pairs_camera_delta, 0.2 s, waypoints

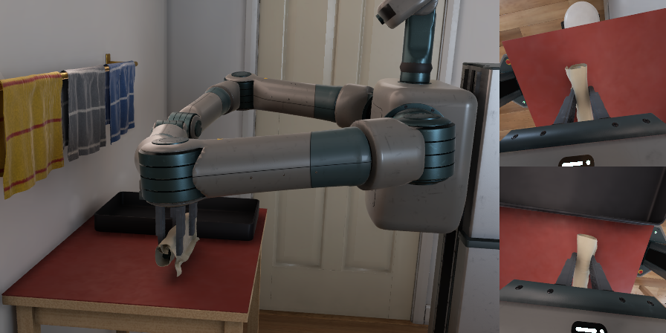R -166 157 1405, -3 97 22, 99 5 -10, 30. L -180 187 1275, -3 97 23, -99 -5 10, 30. Base. Camera 539, 3 -97 -23

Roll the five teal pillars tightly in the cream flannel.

R: position x=-3 y=-23 z=-5 rotation rx=+0.8 ry=-0.1 rz=+0.5 grip=-6 | L: position x=-3 y=-24 z=-6 rotation rx=-0.2 ry=-0.4 rz=+0.5 grip=-4 | base forward=+0 left=+0 turn_left=+0.0
